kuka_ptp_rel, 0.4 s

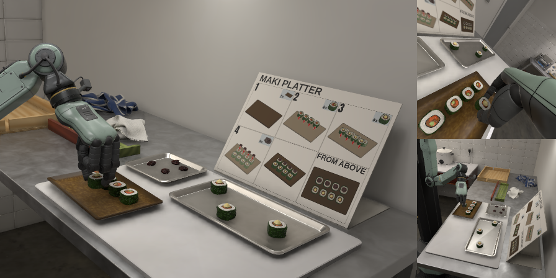R joints -11 -10 134 -32 -103 47, 409 -32 74, 0 0 -100, 64 -77 0, 17, tips 20 29 148, 21 78 150, 8 52 83, -13 49 73. Torso joints 683. Base. Camera 302 -1022 473, 32 90 -29, 95 -32 7

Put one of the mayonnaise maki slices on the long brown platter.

PTP_REL {A1 0.07, A2 -1.97, A3 -3.68, A4 0.59, A5 4.82, A6 3.00}
GRIP(18.1)
SET_thumb({thumb_x -0.5, thumb_y -4.6, thumb_z 0.6})
SET_index({index_x 0.1, index_y 3.9, index_z 1.2})
